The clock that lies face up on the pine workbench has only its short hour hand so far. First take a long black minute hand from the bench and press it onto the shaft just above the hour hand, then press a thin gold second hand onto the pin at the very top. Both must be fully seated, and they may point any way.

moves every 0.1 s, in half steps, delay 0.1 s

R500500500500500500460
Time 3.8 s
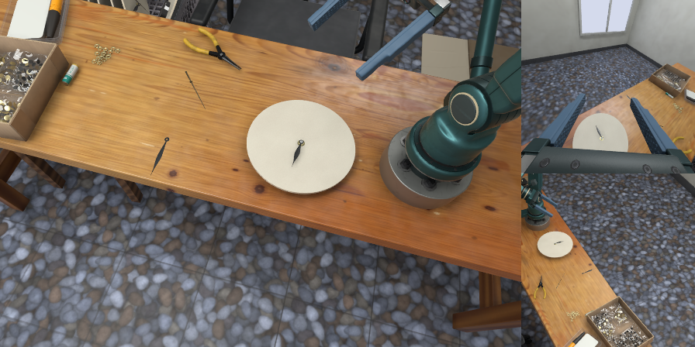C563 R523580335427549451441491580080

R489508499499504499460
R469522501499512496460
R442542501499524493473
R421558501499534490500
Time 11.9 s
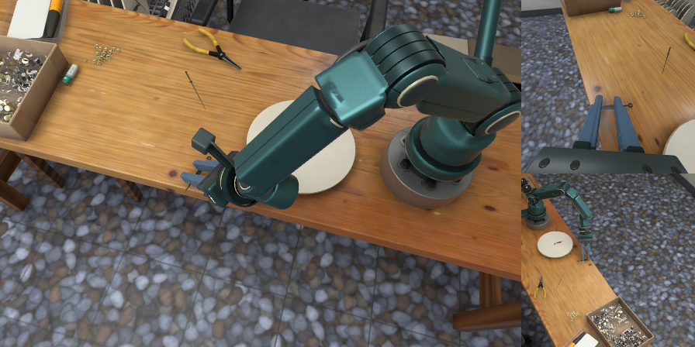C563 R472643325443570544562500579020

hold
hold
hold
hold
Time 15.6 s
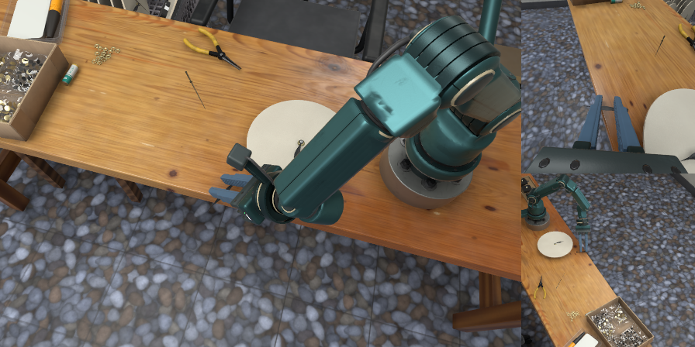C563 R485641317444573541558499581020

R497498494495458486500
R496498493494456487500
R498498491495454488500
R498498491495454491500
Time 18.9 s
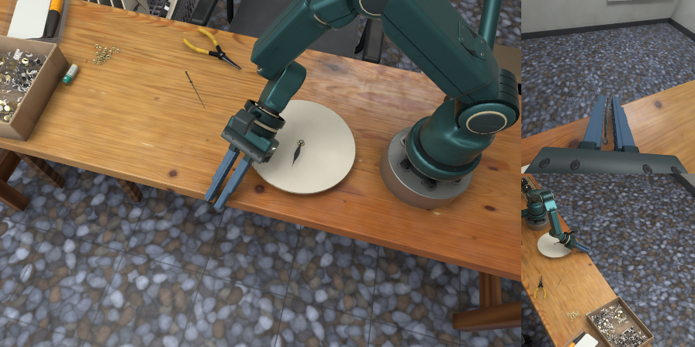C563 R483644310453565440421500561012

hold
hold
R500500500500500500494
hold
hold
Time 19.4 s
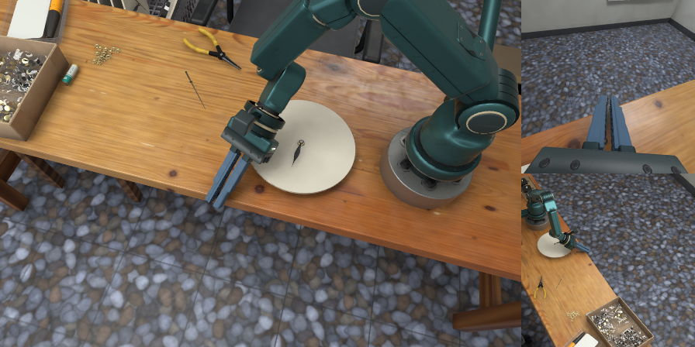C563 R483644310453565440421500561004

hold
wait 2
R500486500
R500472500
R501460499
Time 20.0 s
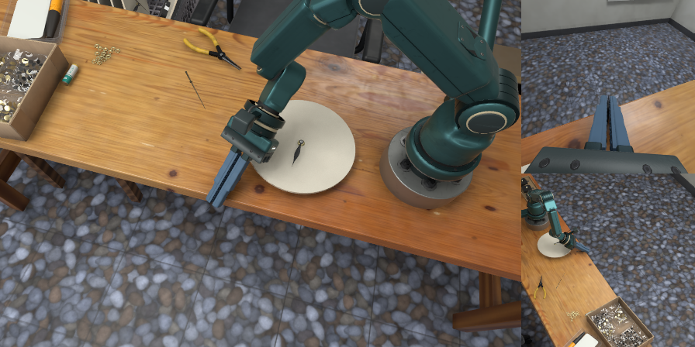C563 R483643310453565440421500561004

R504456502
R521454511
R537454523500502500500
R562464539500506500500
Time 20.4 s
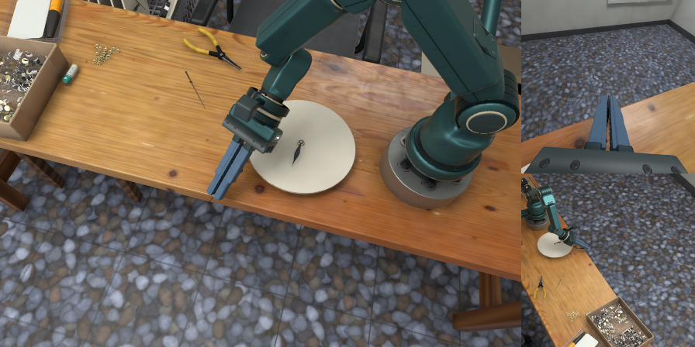C563 R485635311453565440421500561004

R579476550500508500500
R587490556500508500500
R587500556500508500500
R577506547500506500500
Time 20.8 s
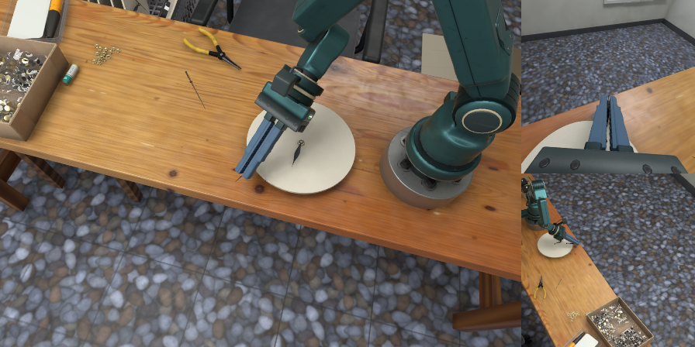C563 R497631319450564442424500565004

R565512536499504499500
R552516528
R544518525
R529514517500500500500
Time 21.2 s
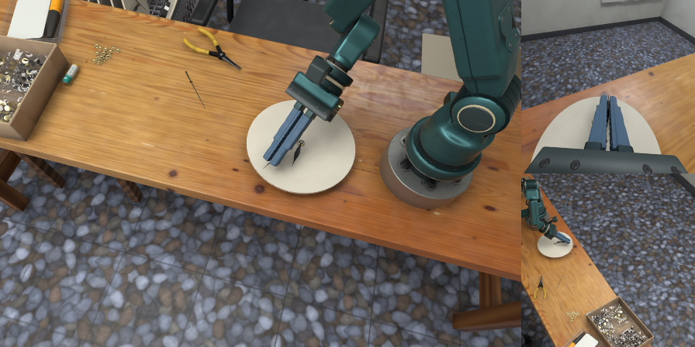C563 R508633325449564443425500567004

R515508508
hold
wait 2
R500504503
R500508503
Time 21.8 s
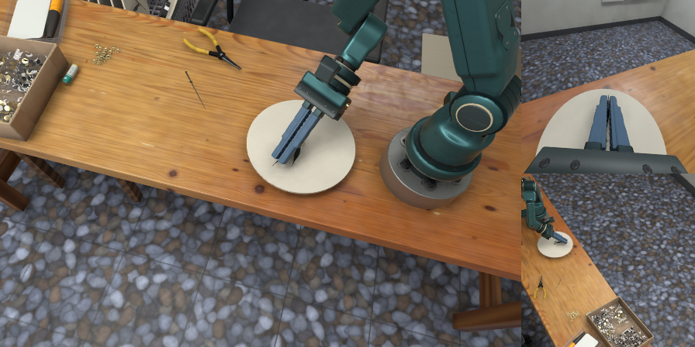C563 R511635327449564443426500567004

R500510503
R500508503
hold
R500502500
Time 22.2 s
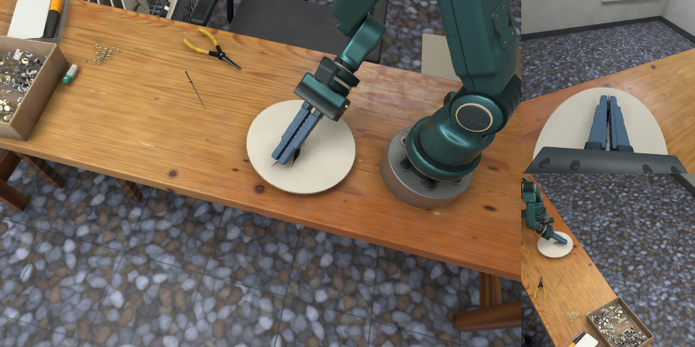C563 R511636327449564443425500567004

hold
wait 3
R500502500
R499504499
hold
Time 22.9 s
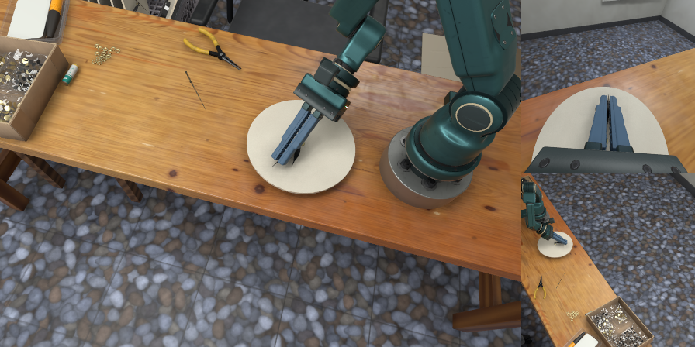C563 R511636327449564443426500567004

R500504500
hold
hold
R500500500
hold
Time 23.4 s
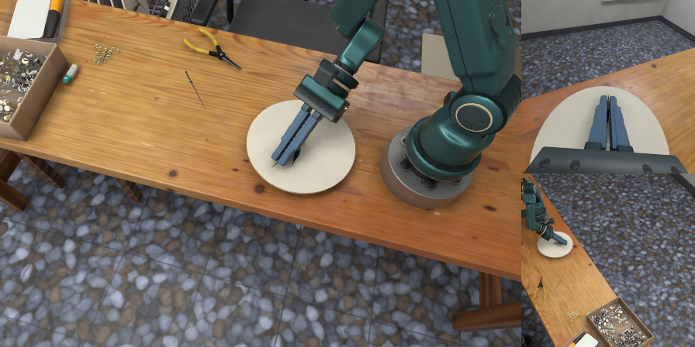C563 R511637327449564443426500567004

hold
R500500500500500500509
hold
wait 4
R501490501
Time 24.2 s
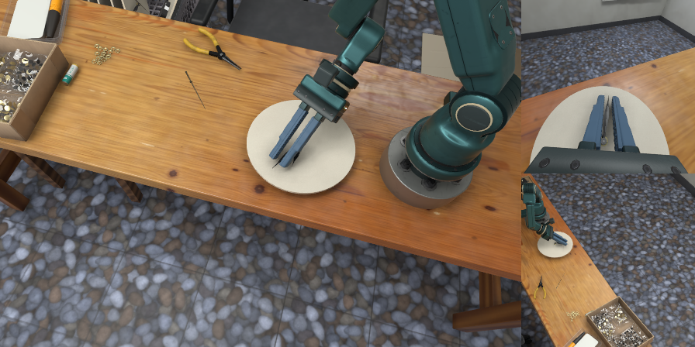C563 R511637327449564443426500567013

R505482503
R516482515
R527488527
R537494539
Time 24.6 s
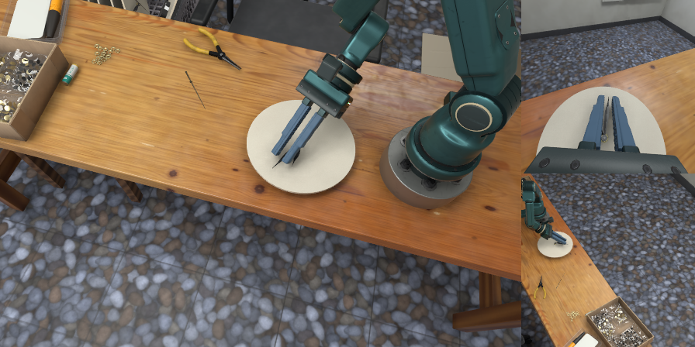C563 R512635329449564443426500567013

R541498543
R540500542
R535500536
R524500524
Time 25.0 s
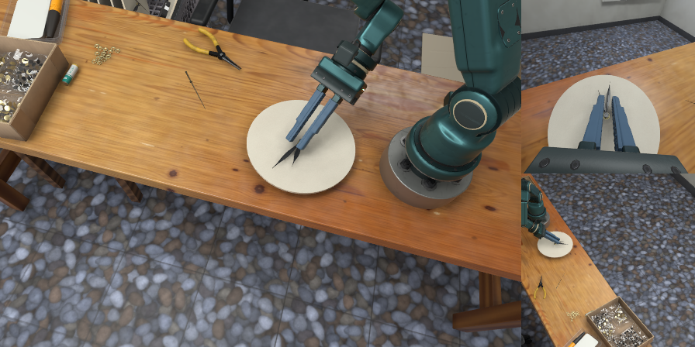C563 R518634335449564443426500567013

R513500512
hold
hold
hold
R500500500500500500495
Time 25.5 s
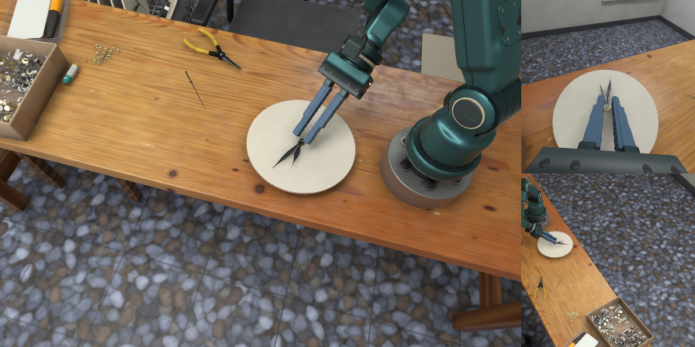C563 R521634338449564443426500567013

hold
hold
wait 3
R501508501
R501514501
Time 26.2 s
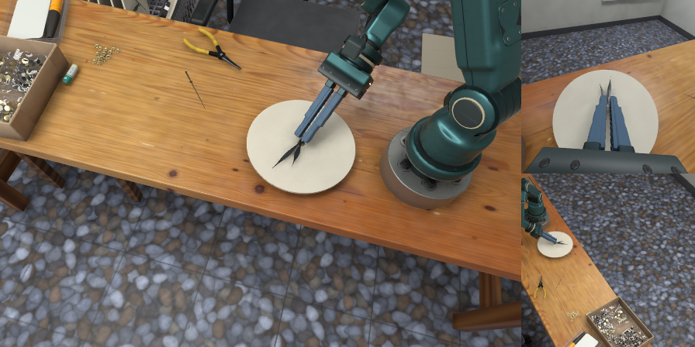C563 R521634338449564443426500567005

R500516503
R499514501
R500514500
R500516500501500499500
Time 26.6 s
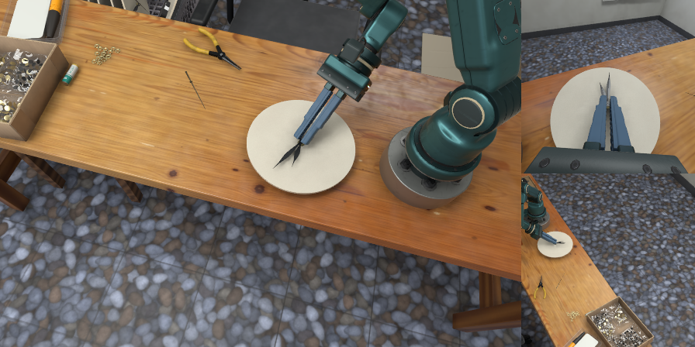C563 R521636338449564442426500567005

R500520500
R500522500
R500524500
hold
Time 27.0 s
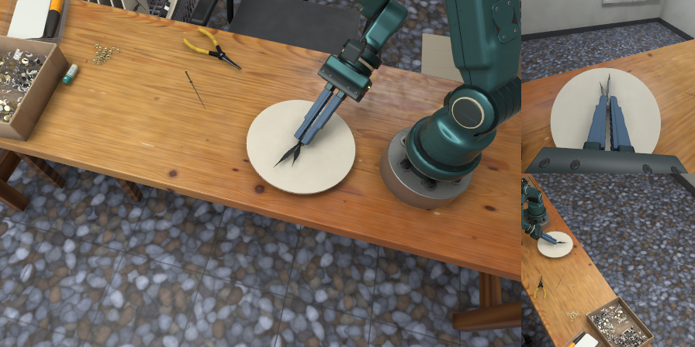C563 R521636338448562442425500567005

hold
hold
hold
hold
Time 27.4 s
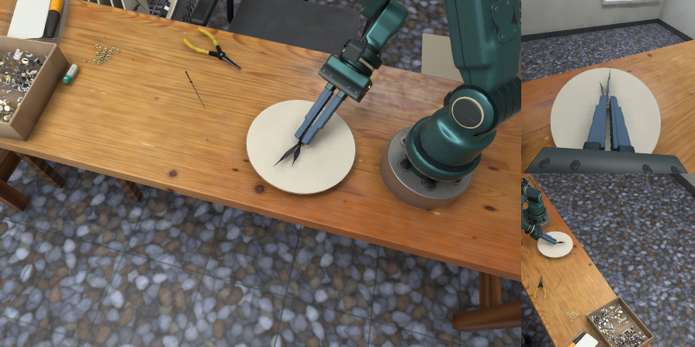C563 R521636338448562442425500567005

hold
R499512499
R499502499
R499494499507500493500
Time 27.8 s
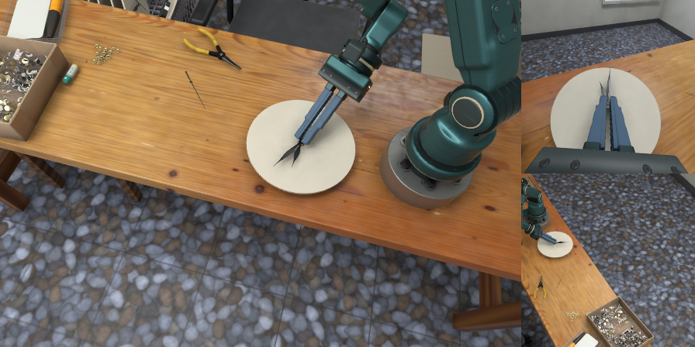C563 R521636338448562442426500567005

R499490499510500491500
R500490500517500483500
R501494501526500475500
R501498501531500469500
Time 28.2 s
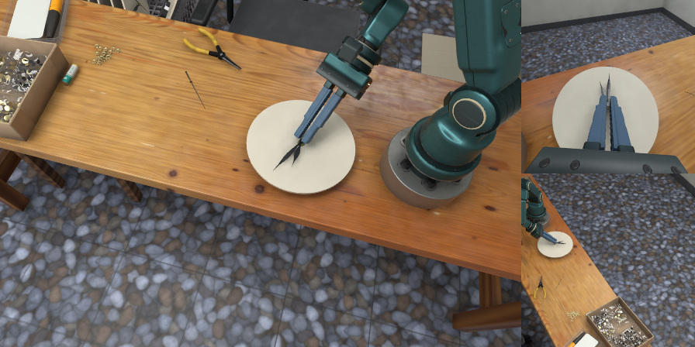C563 R521635338452570446425500567005

R501502501534500469500
R501502501534500469500
R501502501536500468500
R500502503536500468500
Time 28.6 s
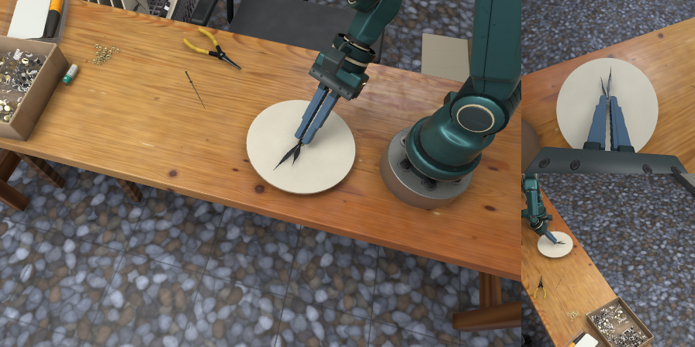C563 R522635338467586461425501566005

R500502503537500470500
R498502504536502471500
R498502504536502471500
R498502504534502472500
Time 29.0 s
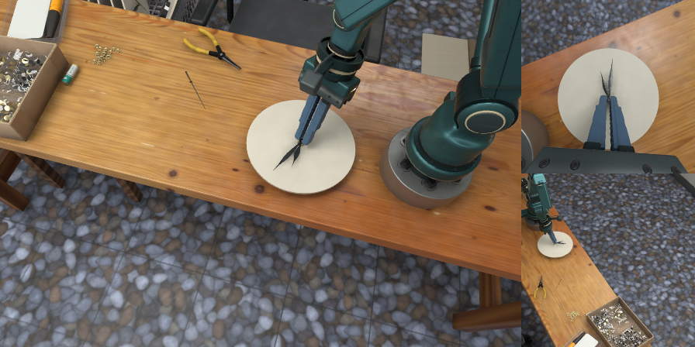C563 R522636338484597481425501566005

R500502503531502475500
R500502503525502480500
R500502503516502485500
hold
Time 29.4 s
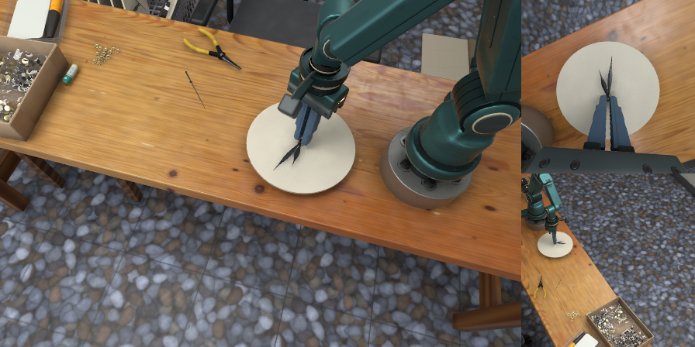C563 R522636339498600498425500567005

hold
R500500500501500499500
hold
hold
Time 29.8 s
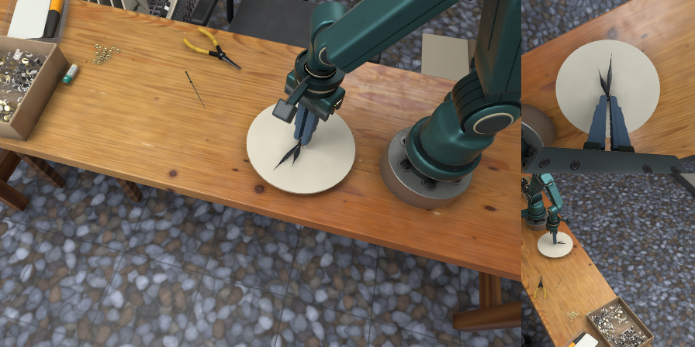C563 R522636339500600500426500567005

hold
R501504499
R503510500
R503512500
R500514500
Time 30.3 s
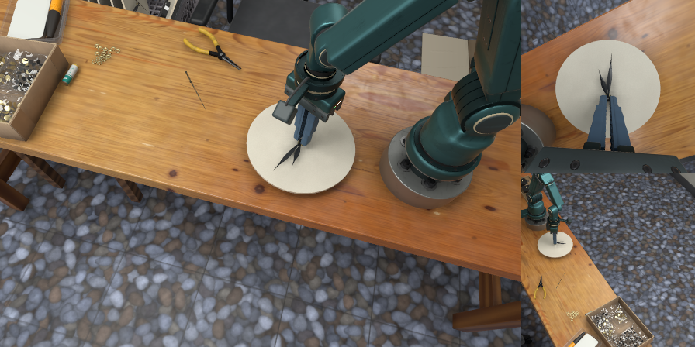C563 R522637339500600500426500567005

R500512500
R500516500
R500520500
R500522500
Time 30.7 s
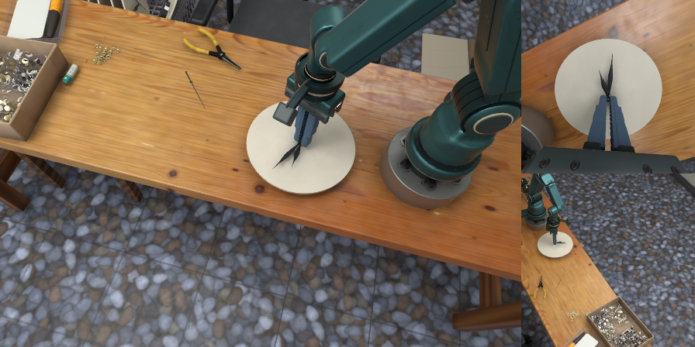C563 R522638339500600500426500567005

R500524500
hold
hold
hold
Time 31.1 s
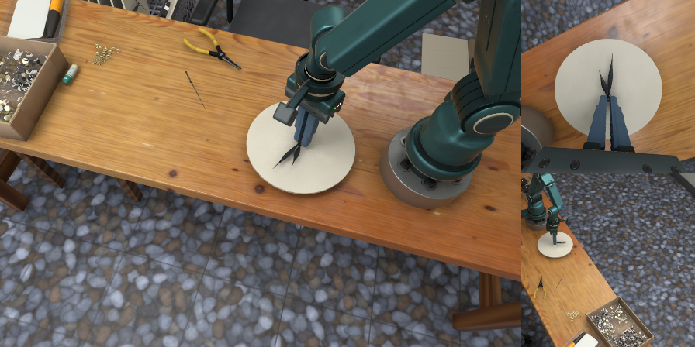C563 R522638339500600500426500567005

hold
R500526500
R500528500
R500530500
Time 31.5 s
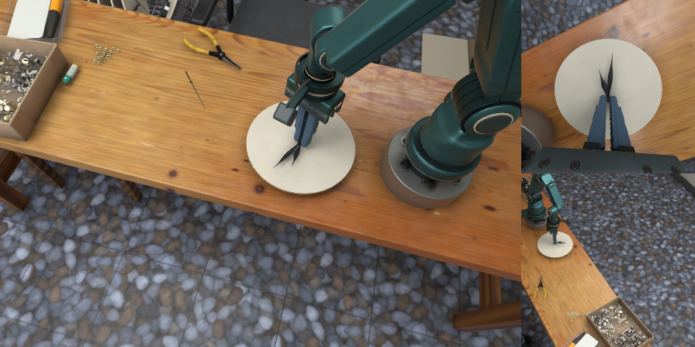C563 R522638339500600500426500567005

R500500500
hold
hold
hold
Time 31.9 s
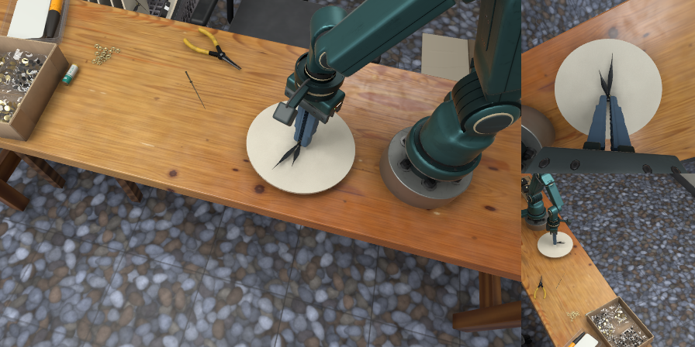C563 R522638339500600500426500567005

hold
R500494500
R500488500
R500488500
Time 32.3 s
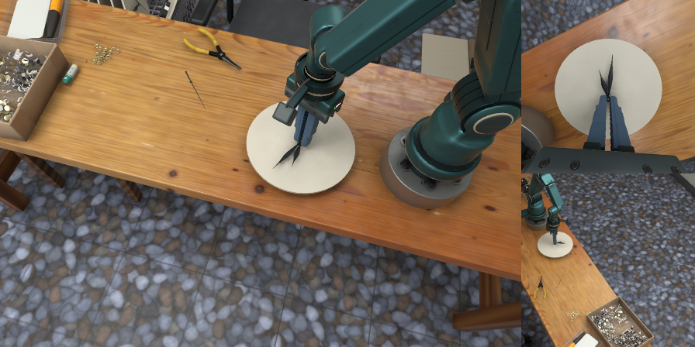C563 R522637339500600500426500567005

hold
hold
hold
R500504500
R499510501
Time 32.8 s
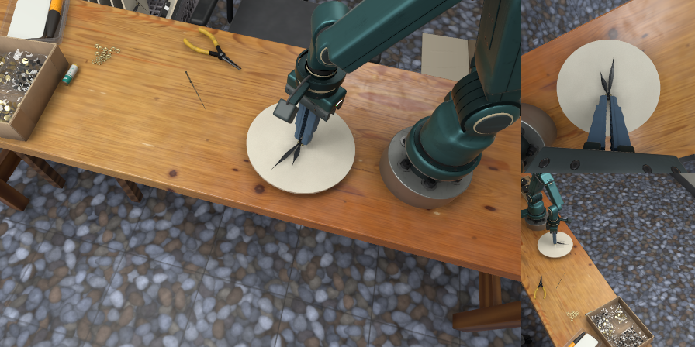C563 R522636339500600500426500567005

R500514500
R500514500
R500516500
R500520500
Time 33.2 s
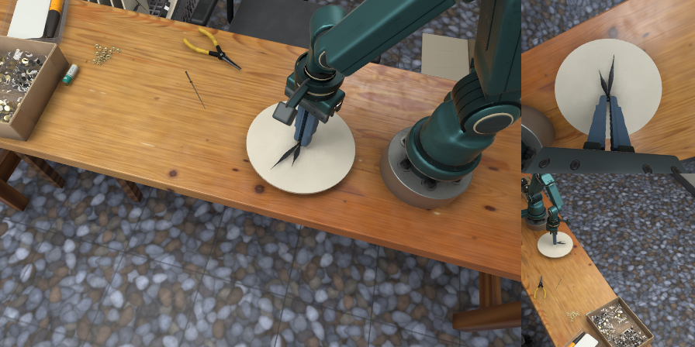C563 R522638339500600500426500567005

R500526500
R500532500
hold
R500500500
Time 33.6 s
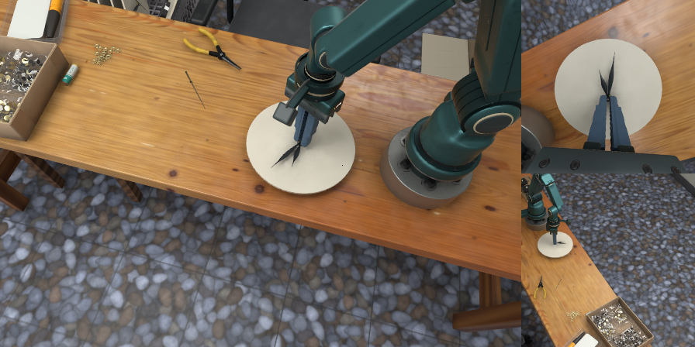C563 R522638339500600500426500567005

hold
hold
hold
hold
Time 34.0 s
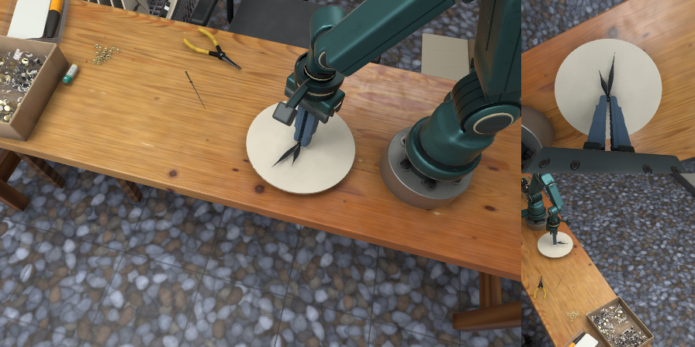C563 R522638339500600500426500567005

R500504500497500503500
R500508500494500505500
R499510501492500500500
R499512501492500491500
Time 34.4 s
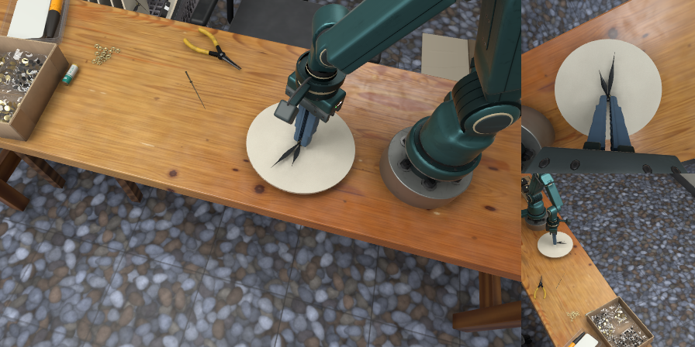C563 R522638339499600498426500567005

R497514500499500487500
R497516500511498488500
R499516499520498498500
R500518497519500510500
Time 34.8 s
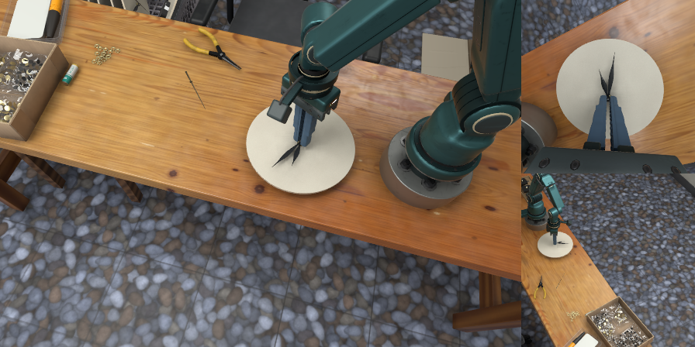C563 R522638339505600499426505567005

R501518499509500519500
R501518499497500521500
R503518500485500513500
R501520501479500503500
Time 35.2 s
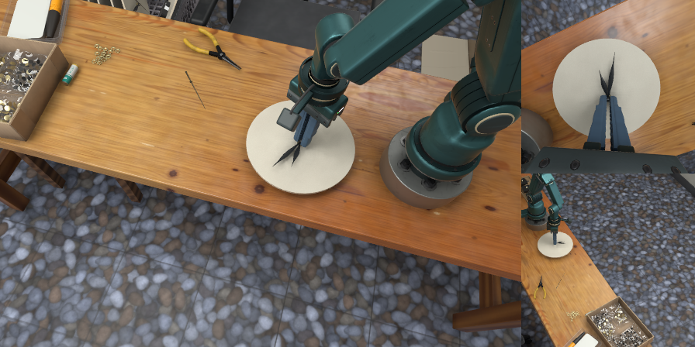C563 R522638339496600504425494566005

R501518501481500490500
R500520500490500482500
R500520500504500483500
R500520500512500489500
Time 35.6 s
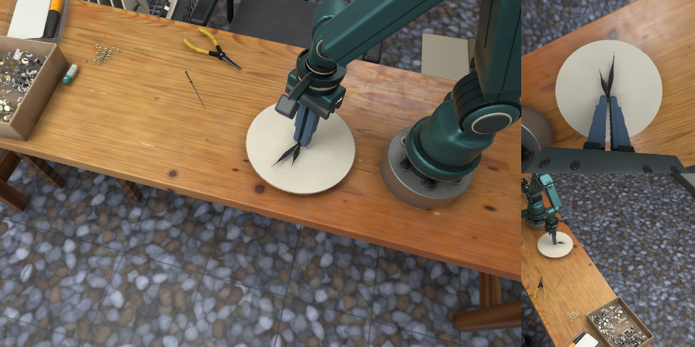C563 R522638339500600494425504566005

R500520500513500499500
R500522500507500505500
R500522500503500506500
hold
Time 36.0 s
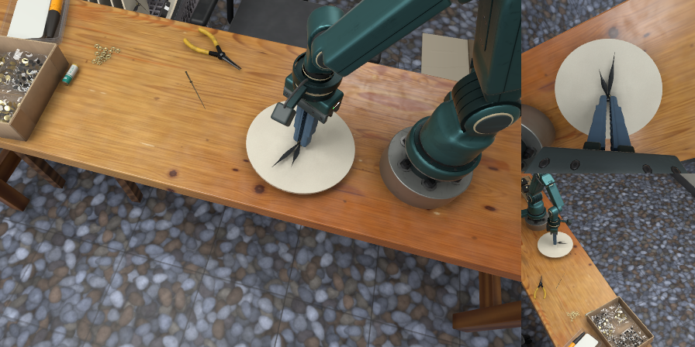C563 R522638339501600500425501566005

hold
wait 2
R500514500
R500508500
R501502499
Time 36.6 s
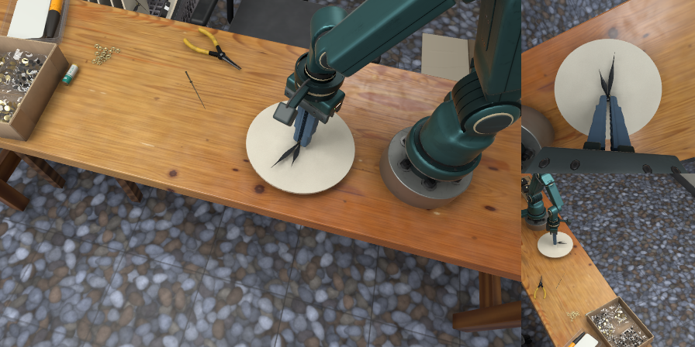C563 R522638339500600500425500566005

R501496499
R501494499
hold
hold
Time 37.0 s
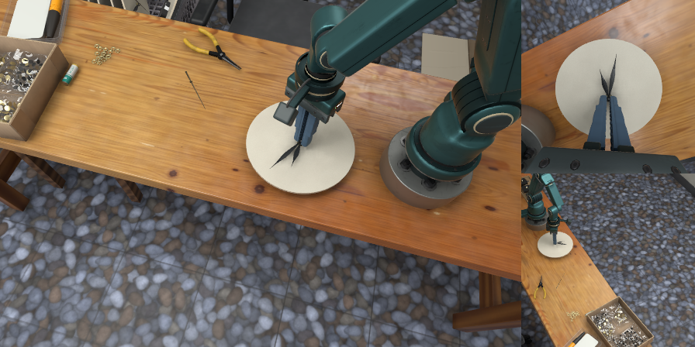C563 R522637339500600500425500567005

hold
hold
R499500501500500500507
hold
hold
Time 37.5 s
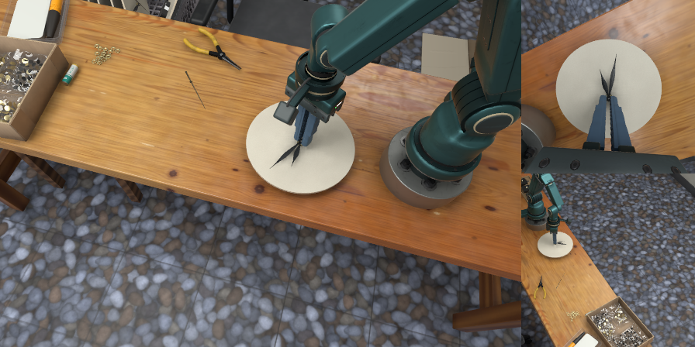C563 R522637339500600500425500567012

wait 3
R500502500
R500504500
R500506500
R500508500
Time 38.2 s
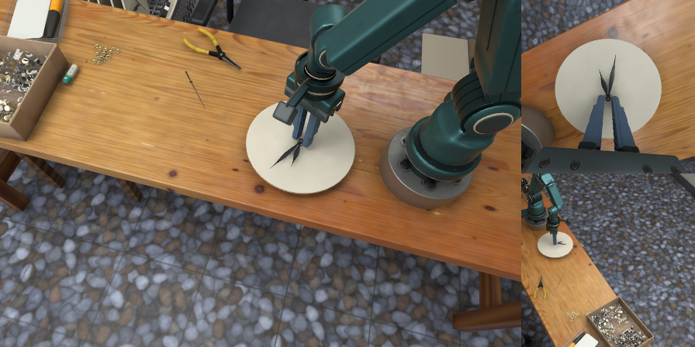C563 R522637339500600500425500567012

hold
hold
hold
hold
R500500500500500500496
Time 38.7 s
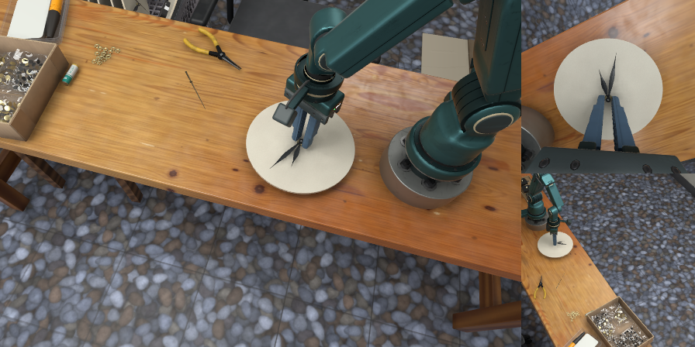C563 R522638339500600500425500567012

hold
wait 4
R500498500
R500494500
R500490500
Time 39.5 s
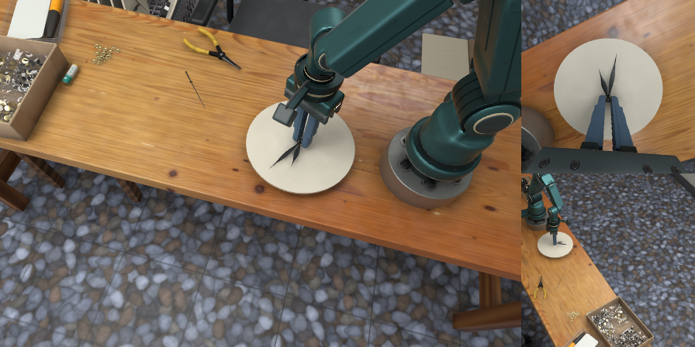C563 R522638339500600500425500567009

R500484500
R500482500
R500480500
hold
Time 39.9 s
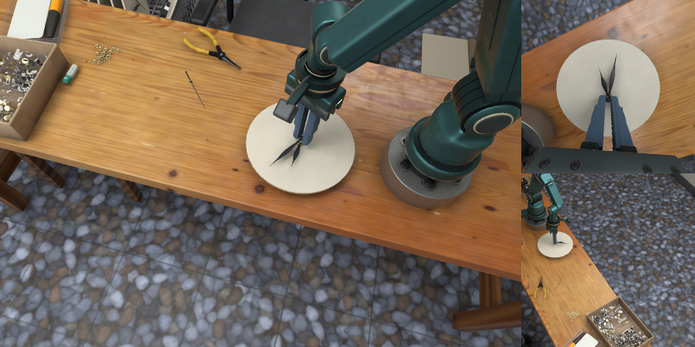C563 R522635339500600500425500567009

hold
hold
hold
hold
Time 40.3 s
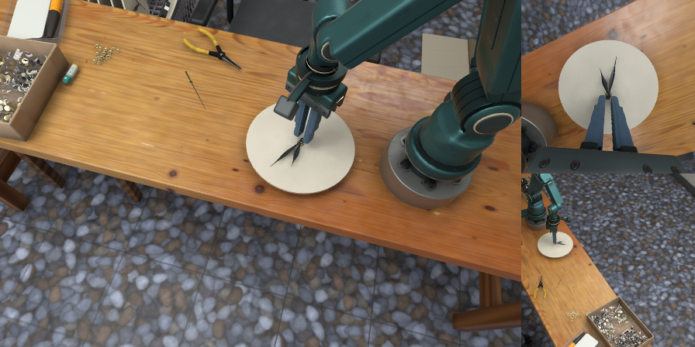C563 R522634339500600500425500567009

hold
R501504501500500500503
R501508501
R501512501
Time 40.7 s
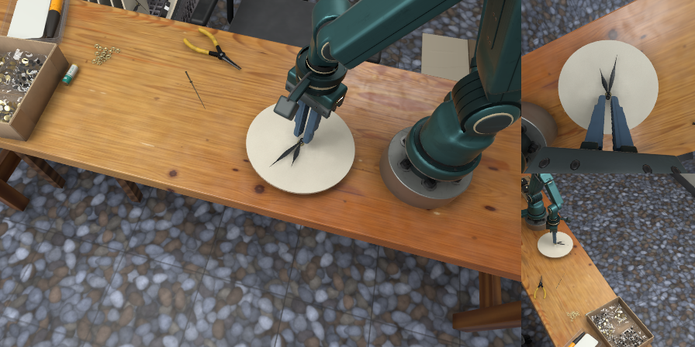C563 R522635339500600500425500567009

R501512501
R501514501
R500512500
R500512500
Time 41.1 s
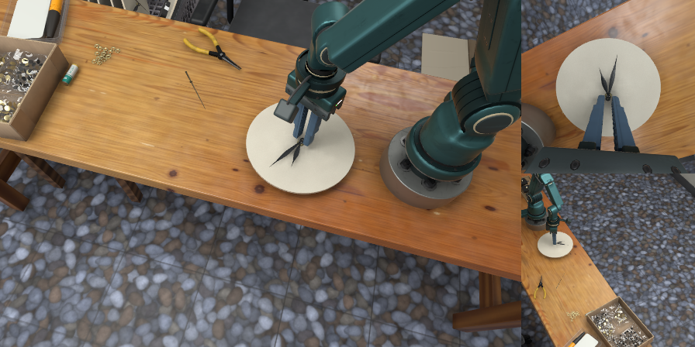C563 R522637339500600500425500567012

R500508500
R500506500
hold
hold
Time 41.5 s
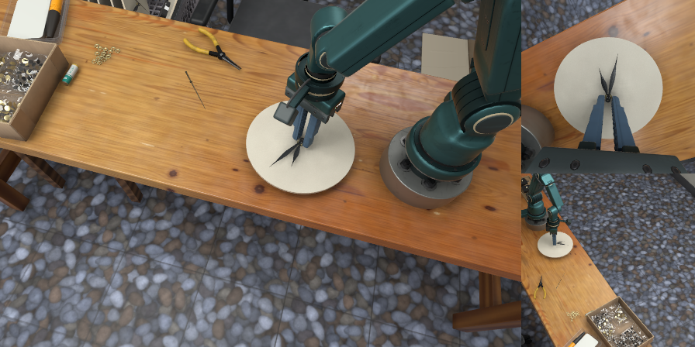C563 R522638339500600500425500567012

hold
R500500500500500500496
hold
hold
hold
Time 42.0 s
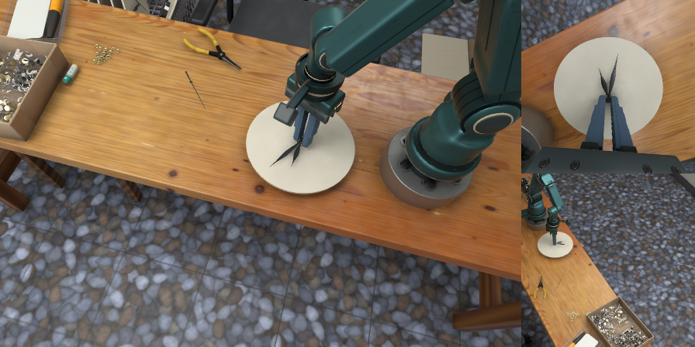C563 R522638339500600500425500567009

R500498500499500501497
R500496500499500501507
R499496499
R497498497
